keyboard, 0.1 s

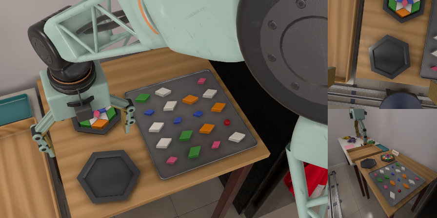R -157 741 440, 0 100 0, 93 0 38, 176. Camera 1026, 3 81 59, 100 -4 0

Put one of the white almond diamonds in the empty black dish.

-
